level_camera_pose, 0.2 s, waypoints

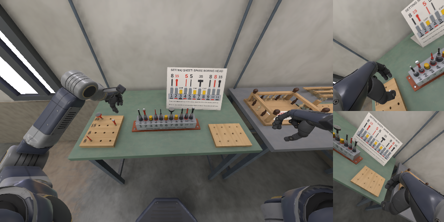R 441 358 236, -1 100 0, 0 0 100, 36, tips 15 21 125, 24 72 126, 7 72 125, -10 40 66, -21 40 59. L -244 387 405, 0 100 3, 4 3 -100, 37, tips 15 -21 125, 24 -72 125, 7 -73 125, -10 -40 66, -21 -39 59. Base. Head 0 46. Camera 615, 0 72 70, 100 0 0
R610589309499600500500500600036t500500500i500500500m500500500r500500500l500500500 L439597351500600503504503400037t500500500i500500500m500500500r500500500l500500500 B500500500 E500500

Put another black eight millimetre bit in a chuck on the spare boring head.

L429594345500600501504501400037i500499500r500500499
